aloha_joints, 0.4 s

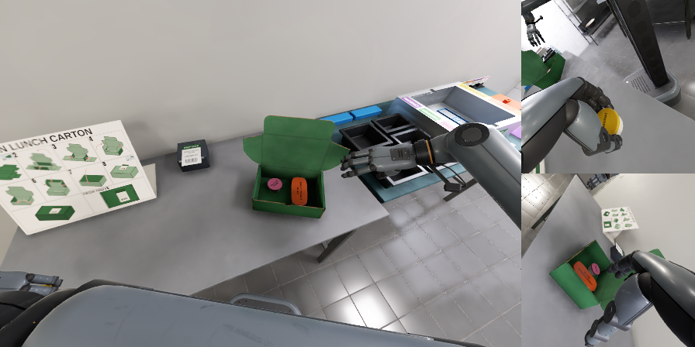R joints 14 67 -9 111 111 -70 -78, 517 -249 991, 30 22 -93, -13 97 19, 96, tips 17 -13 122, 29 105 124, 6 107 124, -18 107 121. L joints -57 42 50 107 102 -103 -111, 86 555 893, -1 0 -100, -18 98 0, 41, tips 16 -17 123, 26 -73 124, 6 -76 125, -15 -69 121. Torso joints 697. Base. Head 8 52. Camera 124 11 1445, 61 9 -79, 14 -99 0
[-0.996, 0.740, 0.867, 1.872, 1.783, -1.795, -1.936, 0.43, 0.016, -0.017, 0.123, 0.026, -0.073, 0.124, 0.006, -0.076, 0.125, -0.015, -0.069, 0.121, 0.238, 1.163, -0.156, 1.933, 1.933, -1.216, -1.359, 1.00, 0.017, -0.013, 0.122, 0.029, 0.105, 0.124, 0.006, 0.107, 0.124, -0.018, 0.107, 0.121, 0.697, 0.000, 0.000, 0.000, 0.141, 0.909]

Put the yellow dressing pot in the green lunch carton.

[-1.025, 0.730, 0.885, 2.109, 1.838, -1.757, -1.743, 0.28, 0.017, -0.026, 0.122, 0.026, -0.070, 0.123, 0.006, -0.071, 0.123, -0.015, -0.069, 0.121, 0.238, 1.163, -0.156, 1.933, 1.934, -1.216, -1.359, 1.00, 0.017, -0.013, 0.122, 0.029, 0.106, 0.124, 0.006, 0.107, 0.124, -0.018, 0.107, 0.121, 0.697, 0.000, 0.000, 0.000, 0.141, 0.909]
